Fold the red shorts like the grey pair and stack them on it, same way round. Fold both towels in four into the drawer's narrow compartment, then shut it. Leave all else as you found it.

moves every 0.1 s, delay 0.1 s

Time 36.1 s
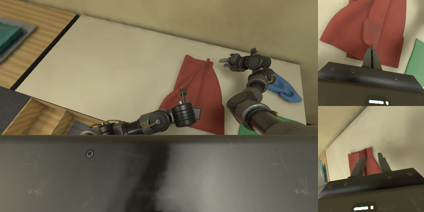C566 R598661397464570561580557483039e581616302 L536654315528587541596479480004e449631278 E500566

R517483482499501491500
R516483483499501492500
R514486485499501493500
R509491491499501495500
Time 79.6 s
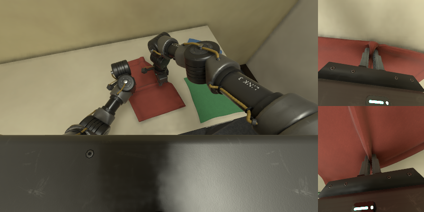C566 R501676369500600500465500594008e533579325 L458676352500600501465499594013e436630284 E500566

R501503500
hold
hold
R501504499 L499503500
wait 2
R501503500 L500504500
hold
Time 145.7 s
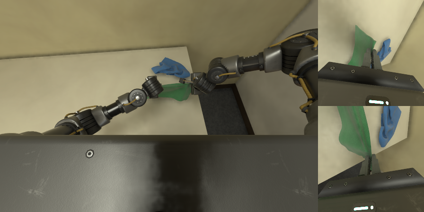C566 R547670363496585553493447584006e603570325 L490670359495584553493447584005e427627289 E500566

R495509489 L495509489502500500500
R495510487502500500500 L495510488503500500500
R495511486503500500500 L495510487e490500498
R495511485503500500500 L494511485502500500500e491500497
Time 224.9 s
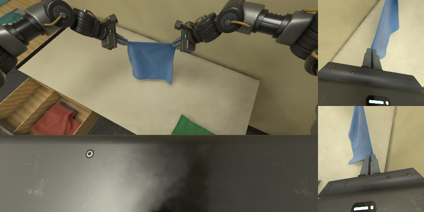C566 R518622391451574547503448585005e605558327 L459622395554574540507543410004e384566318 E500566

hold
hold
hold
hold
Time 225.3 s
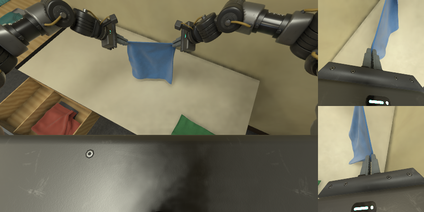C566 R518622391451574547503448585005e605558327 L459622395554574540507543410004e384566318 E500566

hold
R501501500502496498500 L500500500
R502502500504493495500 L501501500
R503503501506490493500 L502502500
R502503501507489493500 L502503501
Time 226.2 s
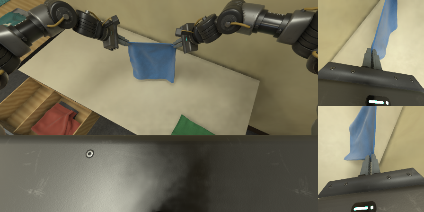C566 R520624392451574546476438575005e605557328 L461624395554574540508543410004e385567319 E500566

R504504501510484490500 L504504501
R503504501510484490500 L504504501
R503504501511484490500 L504504501
R503504501511484490500e498492502 L503504501
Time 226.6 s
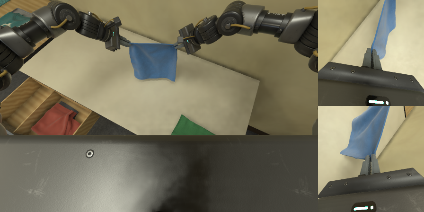C566 R521626392451574546453433558004e605556328 L462625396554574540508543410004e386568320 E500566

R503504501511484490500e498492502 L503504501
R503503501510485490500 L503503501
R503504500509485490500 L503504501
R502503501509486491500 L503503501
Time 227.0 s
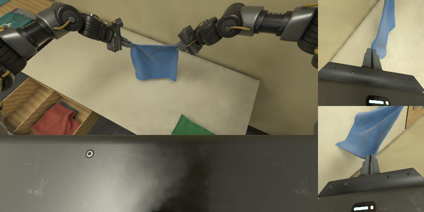C566 R522627393452574546434435536004e605553328 L463627396554574540508543410004e387569320 E500566

R502503501509487492500 L503503500
R502504500508488493500 L503503500
R502502501507489493500 L503503500
R502503500506490494500 L502503500
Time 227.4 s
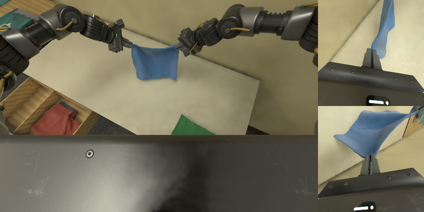C566 R523629393452574546422439516004e604552328 L464628397554574540508543410004e388570320 E500566

hold
hold
R500499500 L500499500
hold
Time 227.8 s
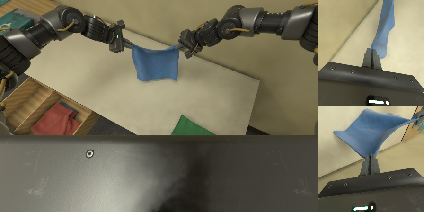C566 R523629393451574546419442508004e604552328 L465629397554574540508543410004e389571321 E500566

hold
hold
L500500500
hold
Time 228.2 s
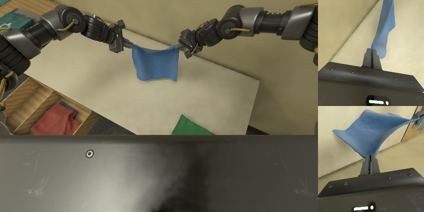C566 R523629393451574546419442508004e604552329 L465629397554574540508543410004e389570321 E500566

hold
hold
hold
hold
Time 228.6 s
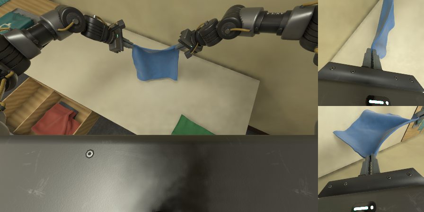C566 R523629393451574546419442508004e604552328 L465629397554574540508543410004e389570321 E500566

hold
hold
hold
hold
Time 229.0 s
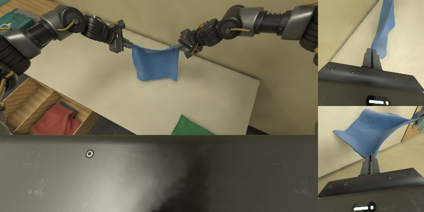C566 R523629393451574546419442508004e604552328 L465629397554574540508543410004e389571321 E500566

hold
R499503495 L498502495
R497506490 L495505490
R496508485 L493508486499500500500
R495508483 L493509484e488502491
R495510482 L492510483
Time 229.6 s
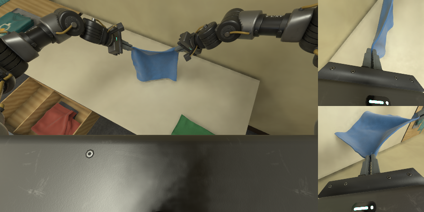C566 R522631390451574546419442508004e605553328 L463631394554574540508543410004e386572319 E500566

R495511481 L492511482
R495512480501499499500 L492512482
R494513480 L492512480500500501500
R494514479501500499500 L491514479501499501500
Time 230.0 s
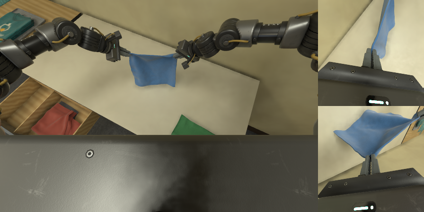C566 R520635383452574546419442508004e606556327 L460635387554574540508543410004e381574314 E500566

R493514478501501498500 L491513478501499502500
R493515476501501497500e494506502 L490515477501499502500
R492514477501501497500e491506503 L491514477501499502500
R492516477501501497500 L491517476501499503500
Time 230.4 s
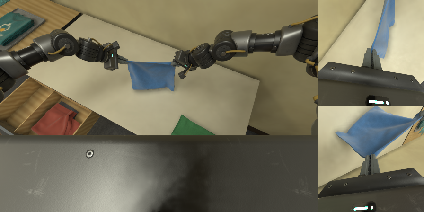C566 R518641375454575547417444507004e605560327 L457640379551575541508544410004e376577309 E500566

R491516477501501497500 L492516477502499503500
R492517476501501497500 L492517476502499503500
R493517476501501497500 L492517476
R493518476501501498500 L493517476501499502500
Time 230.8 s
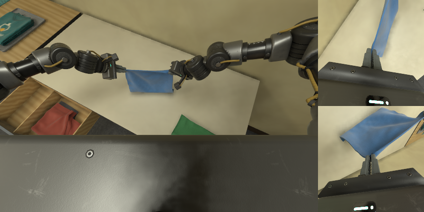C566 R515647366458576549415448508004e602564328 L453647369548576543507546411004e371580302 E500566

R493518476501501497500 L493518476501499503500
R494518476501501497500 L494518476502499503500
R495518476501501497500 L495518476502499503500
R496518477501502497500e488516499 L495518476502499503500e494507487
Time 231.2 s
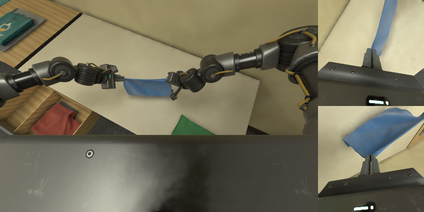C566 R512654356461577551413451508004e598570327 L451654360545577545507548412004e368584296 E500566

R496517477501501497500e487515499 L496518477501499503500
R496517478501501497500 L496517478501499503500
R497517479501501497500 L496517479501499503500
R498516479501501497500 L497516479502499503500
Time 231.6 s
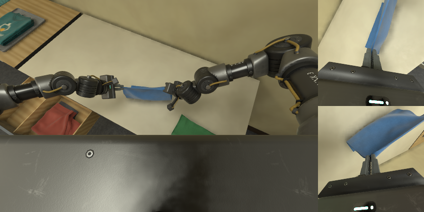C566 R510661348465578552412454509004e594577327 L449661351541578547506549413004e366587291 E500566

R498516480501501497500 L498516479502499503500
R499516481501501497500 L499516480501499502500
R499515482501501497500 L500515481501499502500
R499513483501501498500 L499514484501499502500
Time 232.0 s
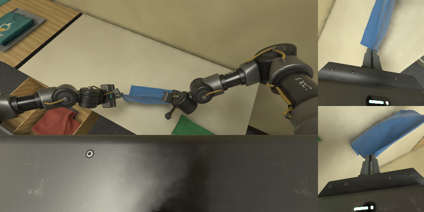C566 R510667340469578554410458510004e591583325 L448667343537579549505551414004e365591286 E500566

R499513484501501498500 L500513484501499502500
R500512486 L500512486501499502500
R500511488500501498500 L501511487501499502500
R500506492 L500506493
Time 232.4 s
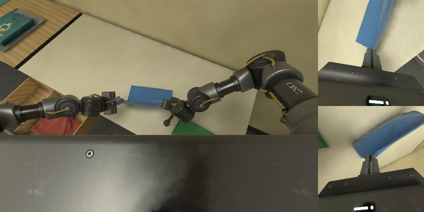C566 R509672334472579555409460510004e587588324 L448672337534579551505552415004e365595282 E500566

R500502497500500499500
hold
R500500500
hold
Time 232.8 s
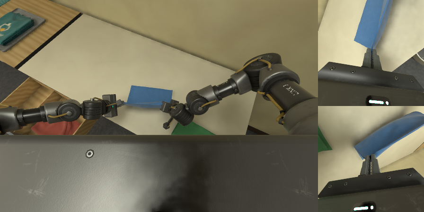C566 R509674332473579555408461511004e586590323 L448674335533579551505553415004e365596281 E500566

hold
hold
R501502505499500500500 L501502505499501500500
R502505510498500500500 L501504511498501501500
R503507515497500500500 L502506517498502501500
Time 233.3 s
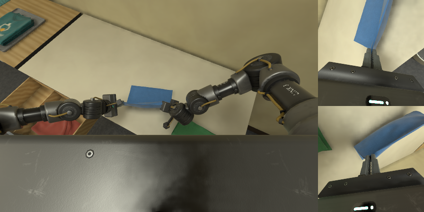C566 R509674333473579554409461511004e587590323 L448675336534579551504552415004e366596281 E500566

R503508516497500500500e501496502 L502507518498502502500
R503508517496500500500e500495503 L503508520497502502500
R503509518496499499500 L503508521497502502500
R503510519496499499500 L503509521496502502500
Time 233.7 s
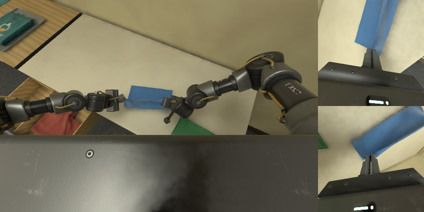C566 R510677339473582551408462512004e587589323 L449677344533582547501550413004e369596287 E500566

R503511520495500499500 L503510522496502503500
R503511520495500499500 L504511524496503503500e519498523
R504512521495500500500 L504512524496503502500e519498522
R504513521495499500500 L503512525496502502500
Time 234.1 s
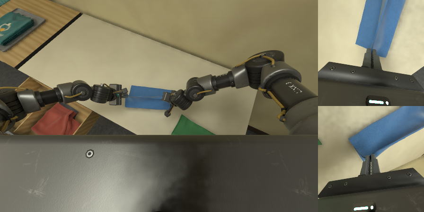C566 R511682347474585545408464514004e586588324 L450682353532585542497545411004e375597294 E500566

R504514521495499500500 L503513524496502502500
R503513521495499500500 L504513525496501501500
R503514521496500500500 L504514524495501501500
R504514521496500500500 L504515524495501501500
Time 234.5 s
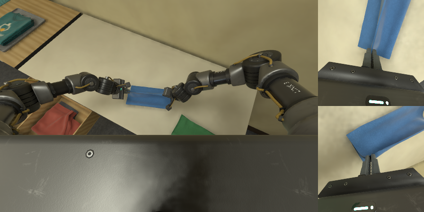C566 R513688355473588539408465515004e584588325 L452687362531588536494540409004e384597302 E500566

R504514520496499500500 L504515523495501501500
R504514519495499500500 L503515522496500501500
R503514518495499500500 L503515521496500501500
R503514517496500500500 L503515519496501501500
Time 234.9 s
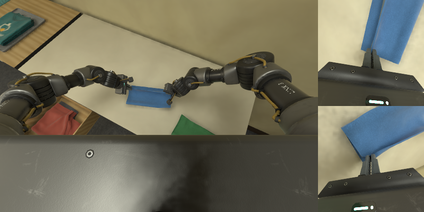C566 R514693363472590533408466517004e580590324 L453693371531590530493534406004e395598309 E500566

R502514515496500500500 L503514518495501501500
R503514513495500499500 L502514516494501501500
R502513513494499499500 L502514514494500501500
R502512512494499499500 L502513512494500502500
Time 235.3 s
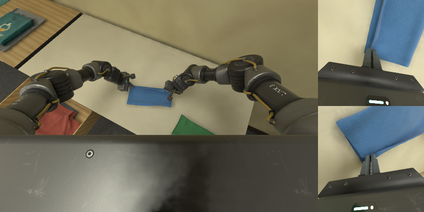C566 R515699369473592527407467519004e574592324 L454699378531592523491527404004e409599315 E500566

R501510509495499500500 L502511511495500502500
R501506505 L501505507e545498508
R501502502499500500500 L500501504e519498503
Le500499501
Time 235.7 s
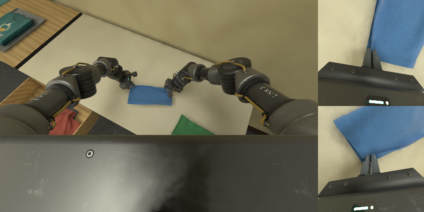C566 R515702372472594521407468519005e565594323 L455702382530594518491521403004e430599320 E500566

hold
L499500500500500500500
hold
hold
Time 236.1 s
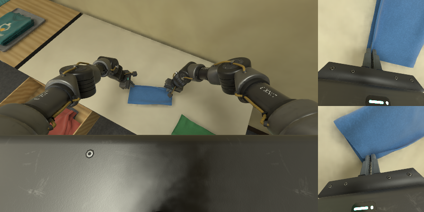C566 R516702372473594521407468519004e566594323 L455702382529594518491522403004e430598320 E500566

L500500500500500500503
hold
R500500500500500500505 L499500499500500500506
hold
